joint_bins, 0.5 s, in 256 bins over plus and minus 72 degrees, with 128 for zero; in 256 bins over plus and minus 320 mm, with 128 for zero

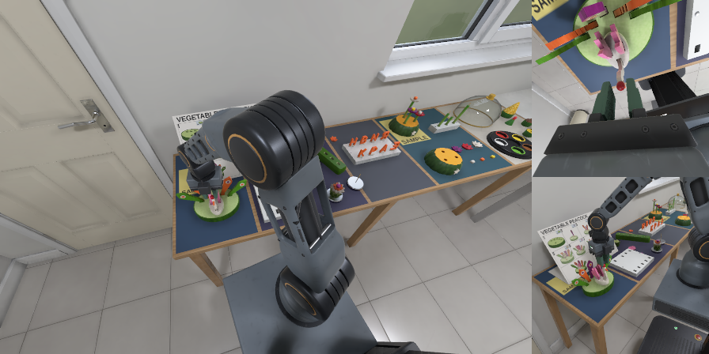R joints -22 18 115 0 46 41, 434 152 930, 0 0 -100, -32 -95 -1, 21. Torso joints 474. Base. Head -24 52. Camera 9 136 1496, 57 -25 -78, -40 -92 0

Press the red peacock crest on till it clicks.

128 128 128 128 128 128 16 128 128 128 128 128 128
